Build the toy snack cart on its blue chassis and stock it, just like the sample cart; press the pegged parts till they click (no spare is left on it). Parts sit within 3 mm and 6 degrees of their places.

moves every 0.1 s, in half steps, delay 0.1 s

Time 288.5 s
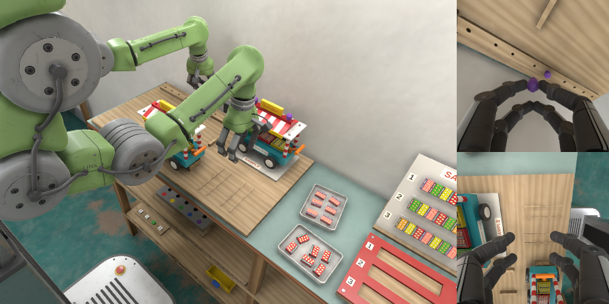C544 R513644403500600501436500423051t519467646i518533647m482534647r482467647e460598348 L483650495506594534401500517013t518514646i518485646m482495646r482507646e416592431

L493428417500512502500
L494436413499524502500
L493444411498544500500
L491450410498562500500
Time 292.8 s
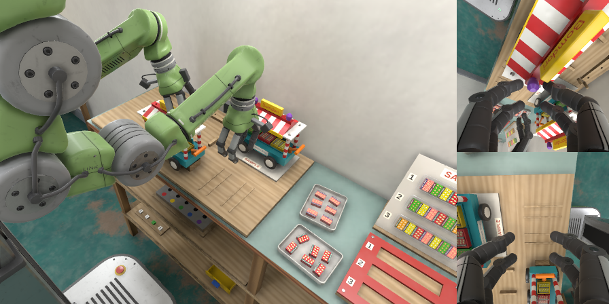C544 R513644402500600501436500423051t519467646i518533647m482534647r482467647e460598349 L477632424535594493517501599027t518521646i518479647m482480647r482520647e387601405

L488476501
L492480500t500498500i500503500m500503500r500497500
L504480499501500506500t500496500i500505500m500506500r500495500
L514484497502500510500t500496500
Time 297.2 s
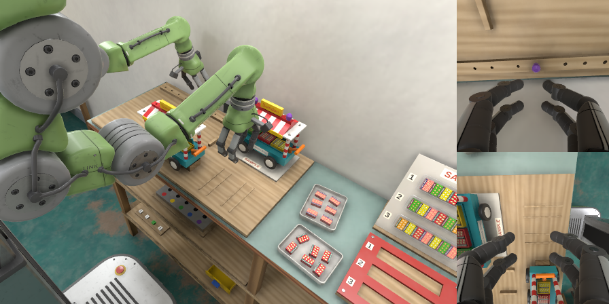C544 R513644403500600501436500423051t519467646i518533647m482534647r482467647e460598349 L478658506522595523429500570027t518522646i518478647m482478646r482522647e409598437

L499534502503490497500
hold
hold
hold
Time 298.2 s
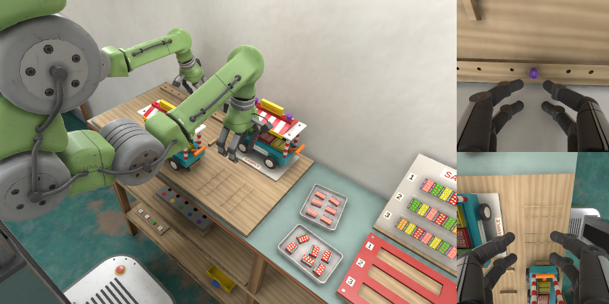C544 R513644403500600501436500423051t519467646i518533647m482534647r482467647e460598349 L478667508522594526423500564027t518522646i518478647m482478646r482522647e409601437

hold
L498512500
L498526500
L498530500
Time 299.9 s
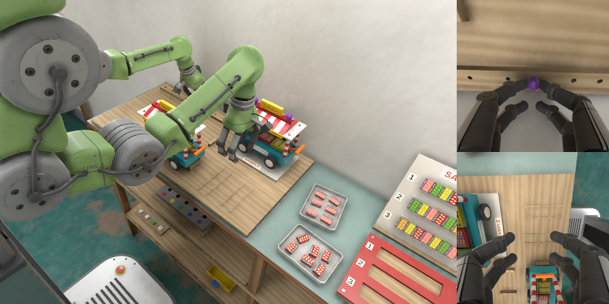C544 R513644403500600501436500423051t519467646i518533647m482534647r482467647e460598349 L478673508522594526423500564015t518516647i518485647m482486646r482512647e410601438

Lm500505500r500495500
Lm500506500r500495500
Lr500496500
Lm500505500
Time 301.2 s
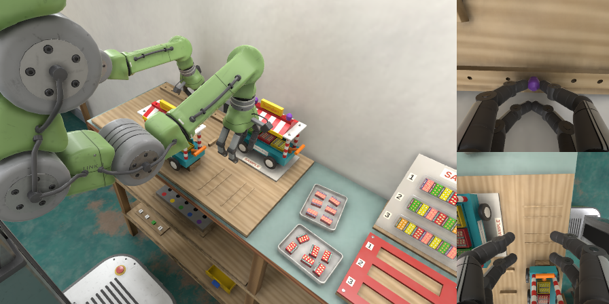C544 R513644403500600501436500423051t519467646i518533647m482534647r482467647e460598349 L478673508522594526423500564013t518515646i518486646m482493646r482505646e410602438

L498480499
L500460498
L496440493500492502500
L492428483500484502500
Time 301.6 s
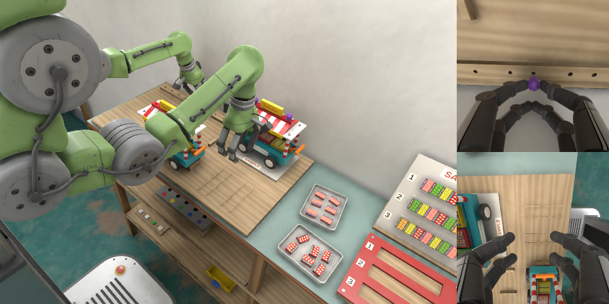C544 R513644403500600501436500423051t519467646i518533647m482534647r482467647e460598349 L478668508522594527423500563013t518515646i518487646m482493646r482505646e409601437

L486416466500476500500
L479412447498472500500
L472414433498470500500
L467422423500470500500
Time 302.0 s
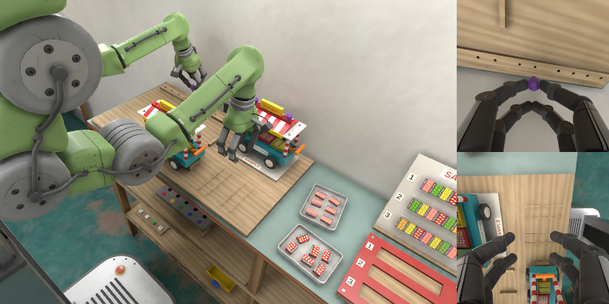C544 R513644403500600501436500423051t519467646i518533647m482534647r482467647e460598349 L474650500517594530412500548013t518515646i518487646m482493646r482505646e406599431

L464432416500470500500
L463440412499470502500
L460446409499470502500
L459450407498470500500
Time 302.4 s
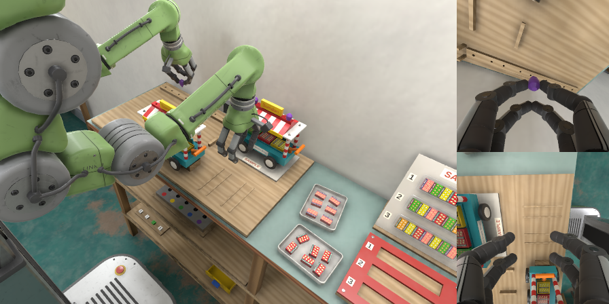C544 R513644402500600501436500423051t519467646i518533647m482534647r482467647e460598349 L466635482510594534404500528013t518515646i518487646m482493646r482505646e399598420

L456458403498470500500
L456464402499470502500e466490459
L456472402499470502500e469500464
Re500500502 L460484409498472500500e472508470
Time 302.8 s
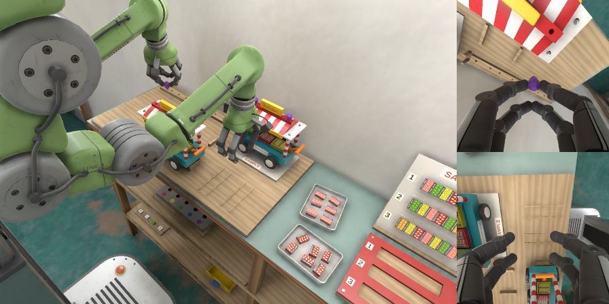C544 R513644402500600501436500423051t519467646i518533647m482534647r482467647e460598349 L456627462503593535400501506013t518515646i518487646m482493646r482505646e391596409

L469506431498476500500
L479522456499484502500
L489518478499492502500
hold
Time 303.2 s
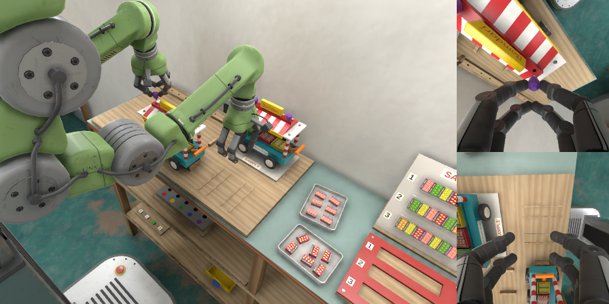C544 R513644402500600501436500423051t519467646i518533647m482534647r482467647e460598349 L450627450498593535400501492013t518515646i518487646m482493646r482505646e384597404

L497502497
L497500497498500500500
hold
hold
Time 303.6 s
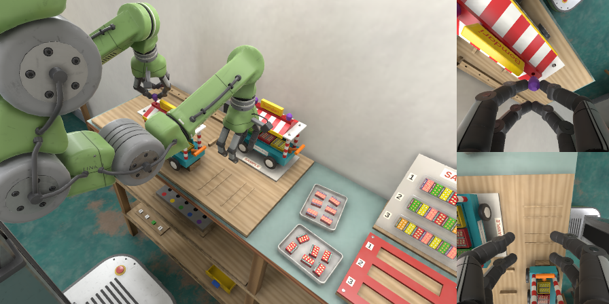C544 R513644403500600501436500423051t519467646i518533647m482534647r482467647e460598349 L450629449497594535400500491013t518515646i518487646m482493646r482505646e383597404

L500500500500498502500
L502502500503498503500
L501506498
L500510498
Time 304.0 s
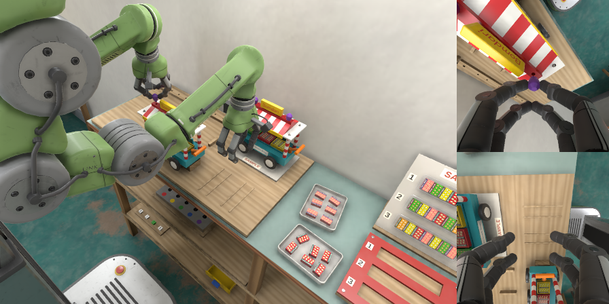C544 R513644403500600501436500423051t519467646i518533647m482534647r482467647e460598349 L450629449495593535401498490013t518515646i518487646m482493646r482505646e384597404

L498510499
L498508499
L498508499
L498508500
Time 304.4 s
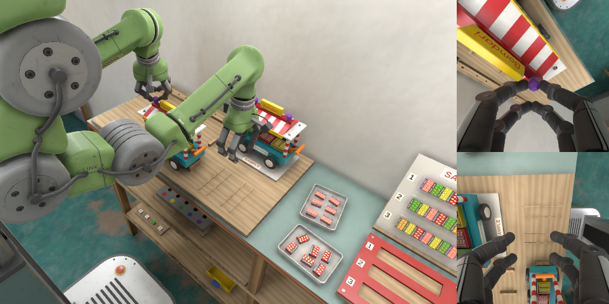C544 R513644402500600501436500423051t519467646i518533647m482534647r482467647e460598349 L450631449495593535401498490013t518515646i518487646m482493646r482505646e384598404

hold
hold
hold
Lt500496499i500505499m500505498r500494498
Lt500499500i500501500m500501500r500499500
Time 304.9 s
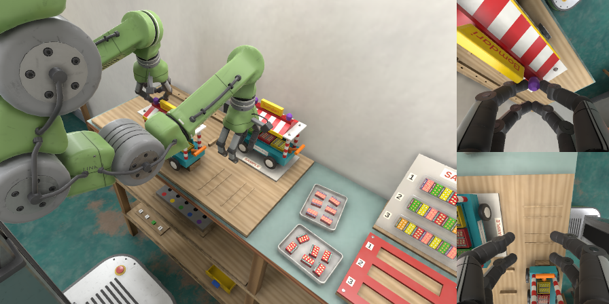C544 R513644403500600501436500423051t519467646i518533647m482534647r482467647e460598349 L450632449495593535401498490013t518515646i518487646m482493646r482505646e384599404

L498500499t500501500i500499500m500499500r500501500
Lt500502500i500499500m500498500r500502500
Lt500502499i500498499m500498499r500502499
Lt500503500i500497500m500497500r500503500
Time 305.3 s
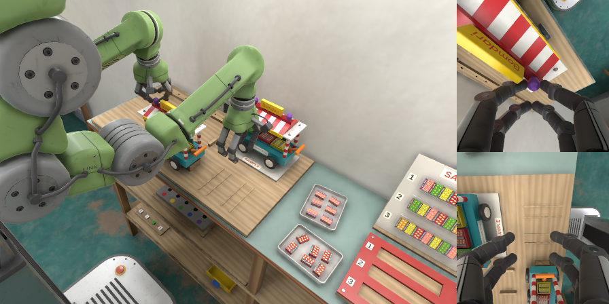C544 R513644402500600501436500423051t519467646i518533647m482534647r482467647e460598349 L450632449495593535401498490016t518517647i518485646m482491646r482507647e384599404

Lt500506500i500493500m500489500r500511500
Lt500504500i500494500r500513500
Lt500501500i500497500m500491500r500511500
hold
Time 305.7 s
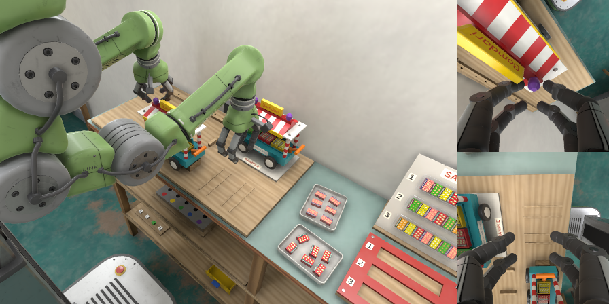C544 R513644403500600501436500423051t519467646i518533647m482534647r482467647e460598349 L450632449495593535401498490026t518522647i518480646m482484646r482514646e384599404

L498492499
L498478499
L498474499r500501500
L498476499
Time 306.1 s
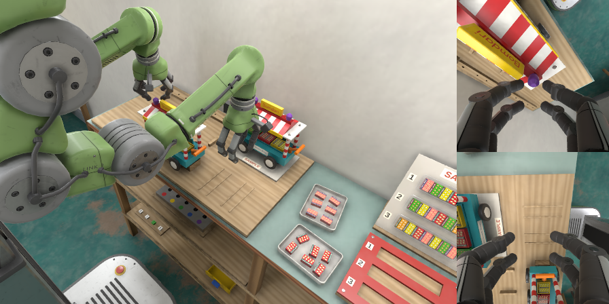C544 R513644403500600501436500423051t519467646i518533647m482534647r482467647e460598349 L450630449495593535401498490026t518521647i518479646m482479646r482520646e384598404

L498484499498500499500t500495500i500504500m500504500r500495500
L498492499495500497500r500495500
L498500500495500497500t500495500m500504500
L498500500493500498500t500495500i500504500m500504500r500495500
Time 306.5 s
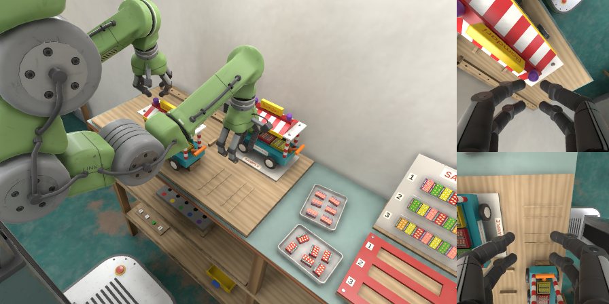C544 R513644402500600501436500423051t519467646i518533647m482534647r482467647e460598349 L450627449496594534401499490020t518517647i518481646m482482646r482518647e384596404

L496500499t500495500i500504500m500504500r500495500
L498504499t500495500m500504500r500495500
L498506499t500495500i500504500m500504500r500495500
L498504499t500495500i500504500m500504500r500495500
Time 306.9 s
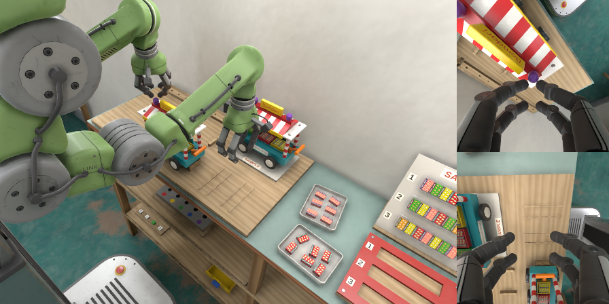C544 R513644403500600501436500423051t519467646i518533647m482534647r482467647e460598349 L450628449497595531401500490010t518512647i518486646m482486646r482513647e384595404

L498506499t500495500i500504500m500504500r500495500
L498512499t500495500i500504500m500504500r500495500
L498514499i500504500m500504500r500496500
L497518497t500501500i500499500m500504500r500497500
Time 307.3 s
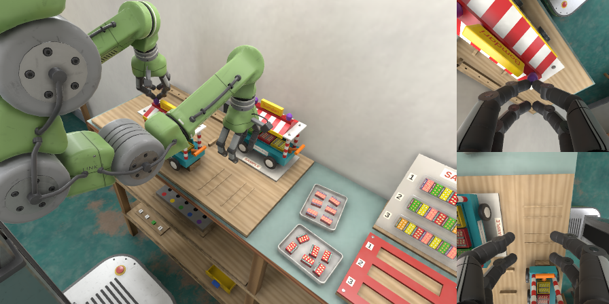C544 R513644402500600501436500423051t519467646i518533647m482534647r482467647e460598349 L450629449497595531401500490001t518506647i518489646m482491646r482506647e384596404

L497526497m500505500
L498532499t501494498i500511496m500508497r500491496
L498532499i500511497m500508496
Li500511497
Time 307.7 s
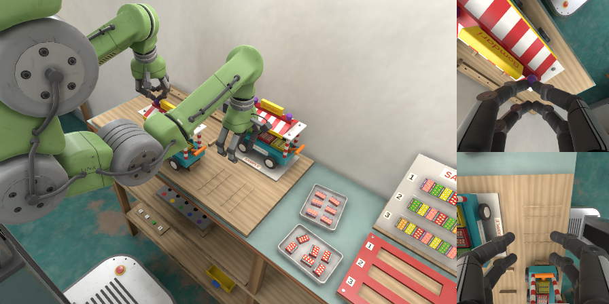C544 R512644402500600501436501423051t519467646i518533647m482534647r482467647e460598349 L449630448498595531401501490002t517505645i518488646m482493647r482505647e383597404

L500530498499500502500
L500530500
hold
L500522500
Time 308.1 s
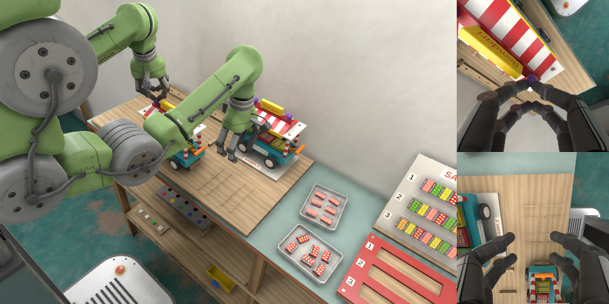C544 R512644402500600501436501423051t519467646i518533647m482534647r482467647e460598349 L449630448498595531401502490001t517505646i518487647m482493646r482505647e383597404

L500508500
L502496501
L502484501
L500476500t500497498i500505498m500503498r500496498
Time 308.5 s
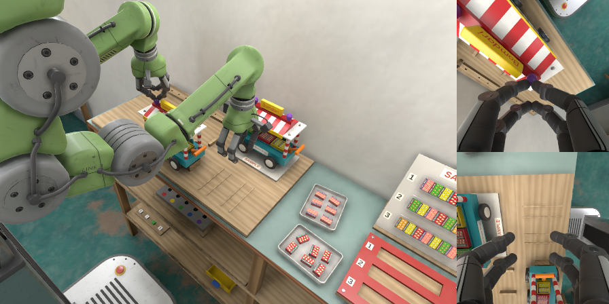C544 R513644402500600501436500423051t519467646i518533647m482534647r482467647e460598349 L449630449497595530400500490001t518505646i518488647m482493646r482505647e384596404

L498470499t499502500i500496501m500499500r500502500
L492466502503500497500t500508500i500491501m500494500r500508500
L486464511505500497500t500514500i500487500m500489500r500513500
L481464523505500497500t501518500i500483500m500484500r500517500
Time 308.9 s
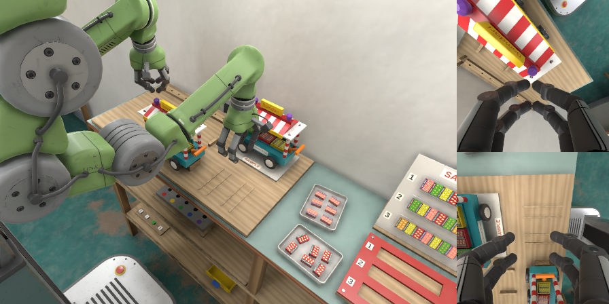C544 R513644402500600501436500423051t519467646i518533647m482534647r482467647e460598349 L450624449498595531400501490002t518506646i518488647m482491646r482507647e384593404

L475468535507500494500t501519500i500482500m500482500r500518500
L469474542509500494500t500516500i500484500m500484500r500517500
L467480545507498494500i500491500
L467484543507498494500i500497500
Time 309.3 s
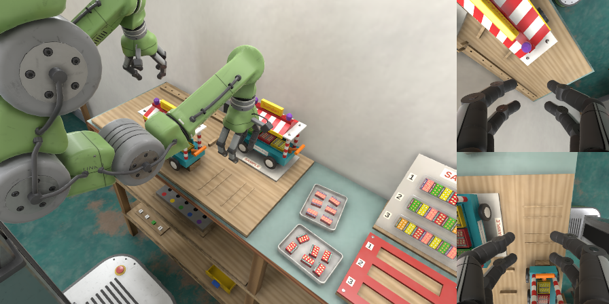C544 R513644403500600501436500423051t519467646i518533647m482534647r482467647e460598349 L444616458502593536401506490047t518530646i518467647m482471646r482529647e382594405

L466486545509500496500i500501500
L466490545509500496500i500502500
L467492543507500494500
L470494540507500494500
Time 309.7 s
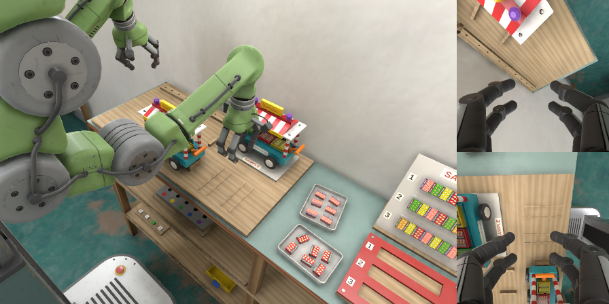C544 R513644402500600501436500423051t519467646i518533647m482534647r482467647e460598349 L437614468506591541401511490050t518533646i518466647m482468646r482533647e380598406

L473498535507500496500
L478504528505500497500
L484506520505500497500
L490506511
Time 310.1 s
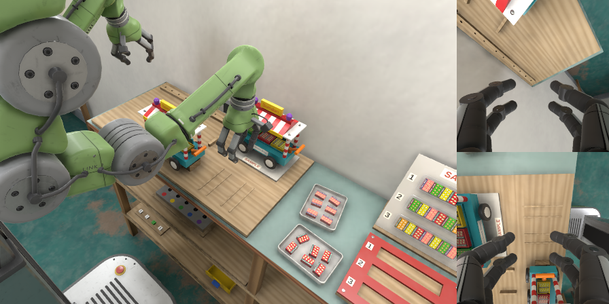C544 R513644403500600501436500423051t519467646i518533647m482534647r482467647e460598349 L433614476509589544401514491050t518533646i518467647m482467646r482533647e379601406

L495502503
hold
hold
hold
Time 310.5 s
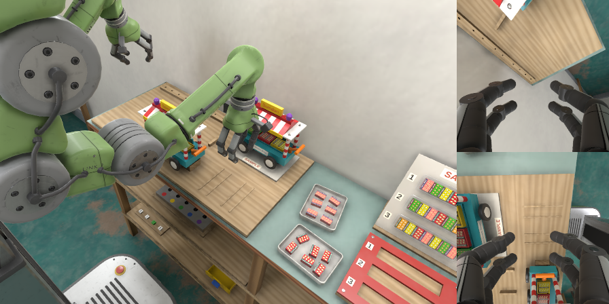C544 R513644403500600501436500423051t519467646i518533647m482534647r482467647e460598349 L432615477509589545402515491050t518533646i518467647m482467646r482533647e378602406

L498500499
hold
hold
hold
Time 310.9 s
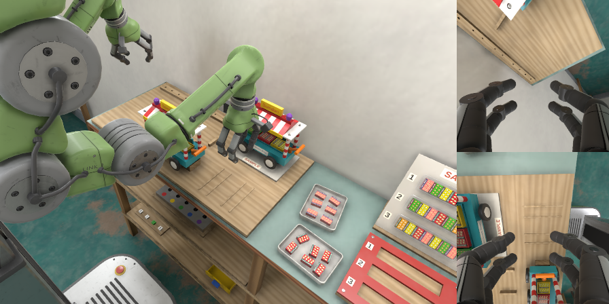C544 R513644403500600501436500423051t519467646i518533647m482534647r482467647e460598349 L432615477509589545402515491050t518533646i518467647m482467646r482533647e378602406

hold
hold
hold
hold
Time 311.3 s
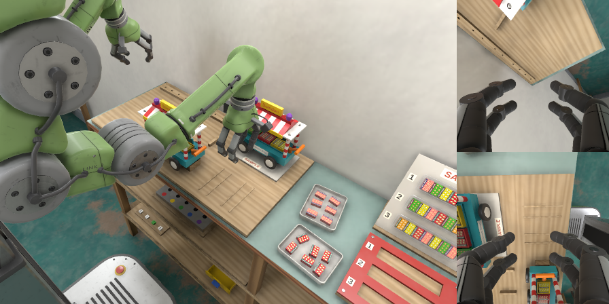C544 R513644403500600501436500423051t519467646i518533647m482534647r482467647e460598349 L432615477509589545402515491050t518533646i518467647m482467646r482533647e378602406

done
